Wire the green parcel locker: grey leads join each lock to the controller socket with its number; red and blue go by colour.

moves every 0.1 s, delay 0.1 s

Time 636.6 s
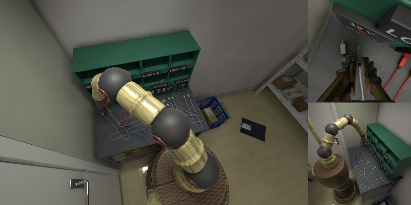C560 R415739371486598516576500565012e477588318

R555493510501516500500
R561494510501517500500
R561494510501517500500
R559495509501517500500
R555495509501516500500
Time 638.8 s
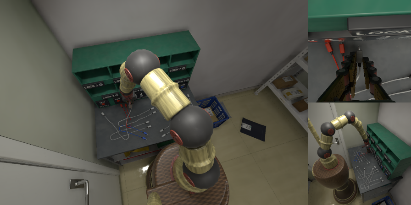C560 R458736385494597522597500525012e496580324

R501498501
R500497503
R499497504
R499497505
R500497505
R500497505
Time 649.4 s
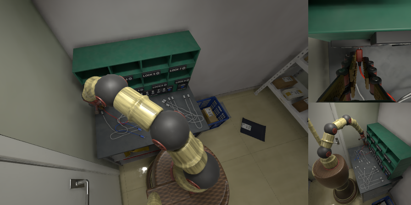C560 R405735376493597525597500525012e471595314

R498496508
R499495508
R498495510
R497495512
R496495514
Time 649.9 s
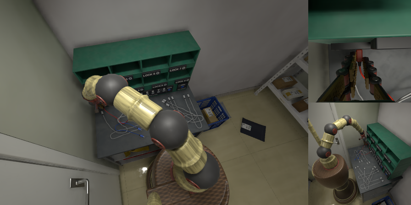C560 R405735378494597524597500526012e471595316

R501498500500500500500
R501498500502501501500
hold
hold
hold
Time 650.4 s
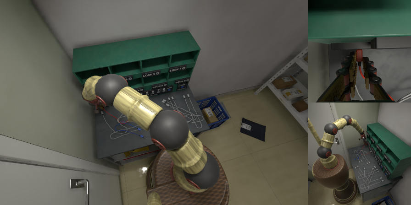C560 R405735376493597524597500526012e471595314

hold
R501496500502501501500
R502496499
hold
hold
R502497499500500500500
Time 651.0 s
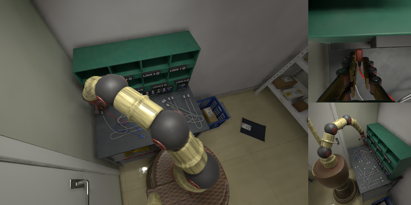C560 R405735376493596525597501525012e472594313

hold
hold
hold
R501498499
hold
hold
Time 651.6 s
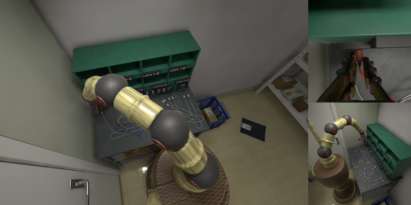C560 R405735376493597525597501526012e471594313

hold
R501498499500500500513
hold
hold
hold
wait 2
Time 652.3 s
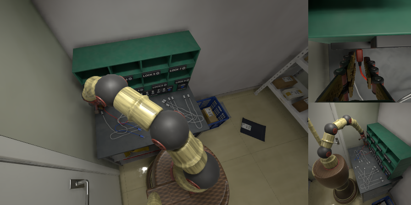C560 R405735376493597525597500526021e471595313

R502496498
R503491494
R505485490
R510480488
R518480491500499500500
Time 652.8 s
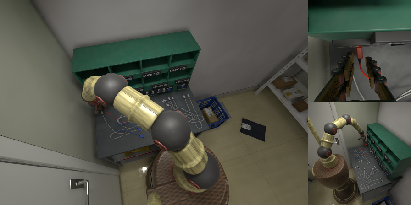C560 R405732374493597525597501526025e472592312

R531487501500498500500
R543494511500498500500
R552498518500497500500
R556499519500496500500
R556498519500496500500
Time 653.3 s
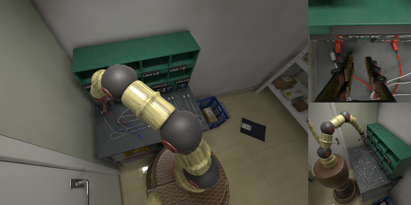C560 R422727376491596525596501529025e482582313

R552500517500497499500
R541504514500498499500
R529511509500498499500
R515515505
R506514501
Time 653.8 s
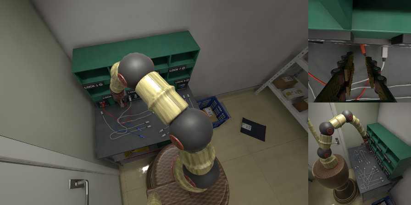C560 R444730384490596525594501534025e492579320

R502508499
hold
hold
hold
hold
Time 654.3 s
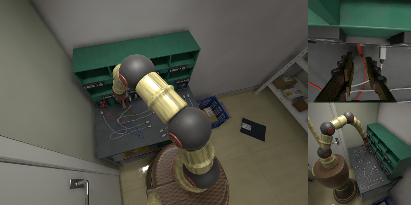C560 R446734384491596525594500535025e492581321

R501499500
R501506501499501500500
R501514502
R500523504498501499500
R500527505498501499500
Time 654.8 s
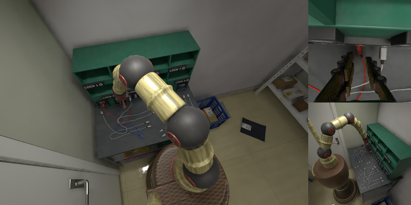C560 R446737385491597524594500534025e491584323

R500525505498501500500
R501520503
R500514502
R501511501
R500506500
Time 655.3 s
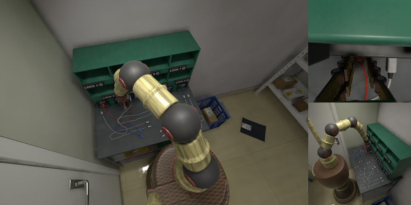C560 R445750387492597521595501533025e488594328

hold
R501499499
R501499499500500500475
hold
R501499499
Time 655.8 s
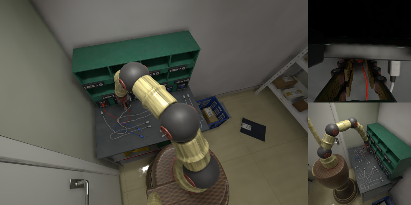C560 R445751388492597521595501533025e488596329

hold
hold
hold
hold
hold
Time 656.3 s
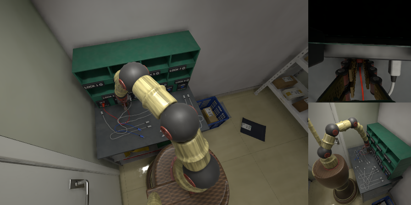C560 R445752388492597521595501533013e488596329

hold
hold
hold
hold
R503494493501500500500
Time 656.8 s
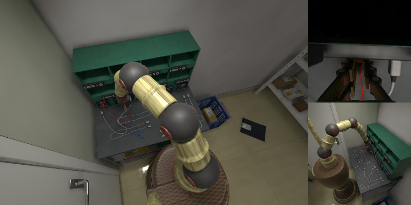C560 R445752388492597521595501533012e488596329

R505488486
R507478480501501500500
R505468478500502500500
R495466477500504500500
R483470478499505499500
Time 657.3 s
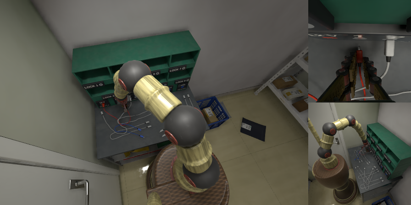C560 R447744381492597523595501532012e490588322

R475480485499505499500
R473487494
R481494504499502500500
R491496511
R498497509
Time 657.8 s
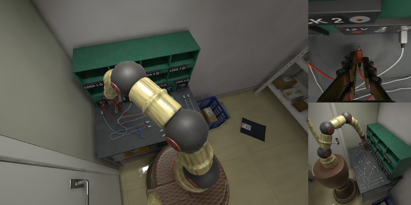C560 R436735376494597522597500525012e486584317

R501497503
R501496500501500501500
hold
hold
hold
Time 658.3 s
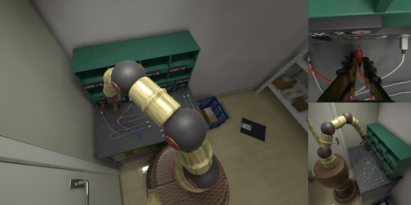C560 R435735378494597522597501525012e486584317

hold
R500498501
R499498503
R499499505
R499499505
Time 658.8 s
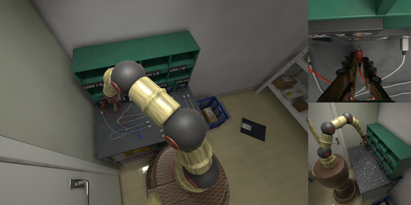C560 R435735379494597522597501525012e485585318

R500499504
R500498504
R500498505
R499497505
R499497505
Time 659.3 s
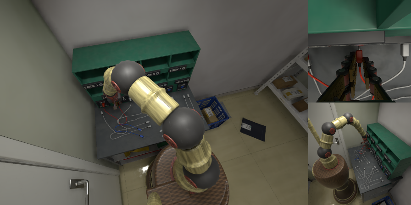C560 R434735382494597522597501525012e485586319

R498497507
R498496508
R498495508
R498495507
R497495509
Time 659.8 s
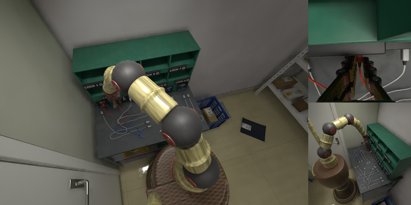C560 R433735384494598521597500525012e485587321

R497494511
R496494514502500501500
R495494516
R501498500501500501500
R500498500
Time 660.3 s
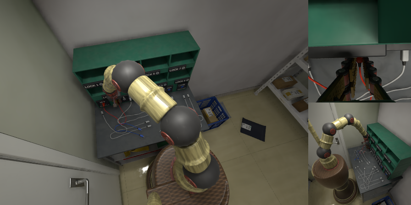C560 R433735387495598519597499526012e484588325

R501498500502501501500
hold
R501497501
hold
R501496500502500501500
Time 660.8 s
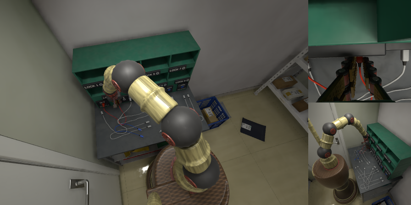C560 R433735384494598520597500525012e485587321

R501496499
R501496498
hold
hold
R501498499
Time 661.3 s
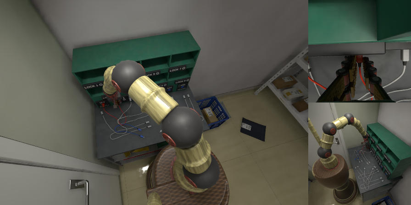C560 R434735384494597522597500525012e485587320

hold
R501497498500500500500
hold
R501497498500500500513
hold
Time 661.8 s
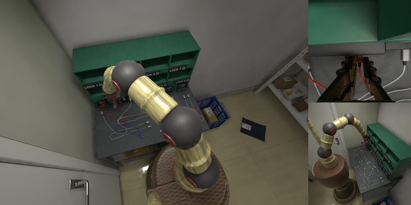C560 R433735384494598521597500525012e485587320

hold
hold
hold
R502499499
hold
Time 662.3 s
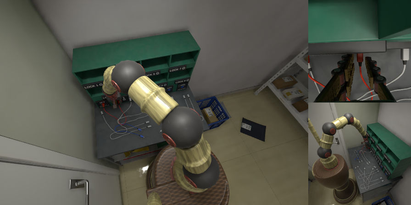C560 R433735384494597522597500525025e485586320

hold
R502497498
R503491493
R502484488
R495480483501499500500
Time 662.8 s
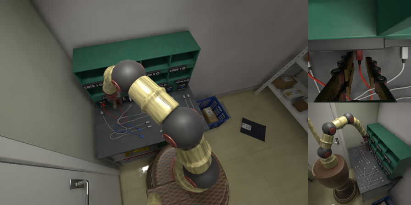C560 R434733382494597522597500525025e486586319

R485480481500497500500
R467487482499494500500
R451494484499491500500
R441499483498490499500
R440499483498489499500
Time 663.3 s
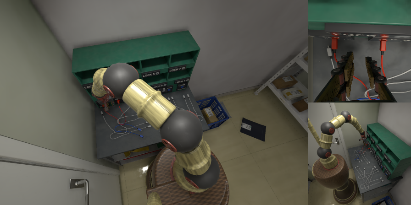C560 R415728373492598520593500536025e477585313

R450502485499491500500
R465508489499493501500
R482513493500496501500
R494515498
R500510499
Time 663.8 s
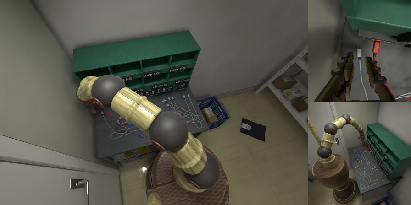C560 R399732368492598518589499546025e470593311

hold
R501497500500500501500
hold
hold
hold
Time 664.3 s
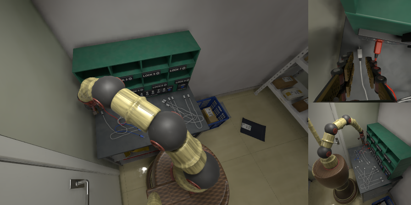C560 R398734369491598518589500546025e469595312

R501498499
R501502499
R502510499500499500500
R503519498
R503525498499499500500
R502526498
R502522499
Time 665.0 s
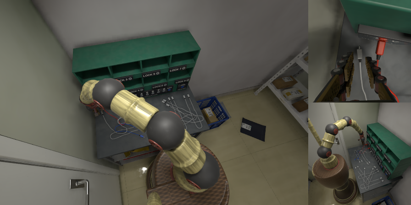C560 R398742368491598517588500547025e467600313

R502516499
R502513499
R501508499
hold
R501499499
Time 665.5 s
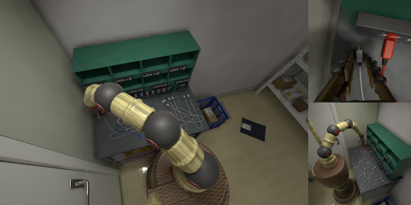C560 R399751368491598517588500547025e465607314

hold
R502499500500500500475
hold
hold
hold
hold
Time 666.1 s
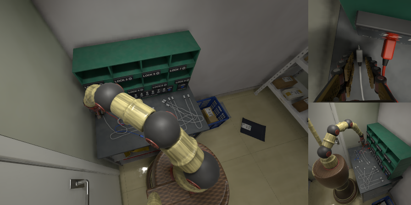C560 R399751368491598516588501547025e465607315

hold
hold
R501498499
hold
hold
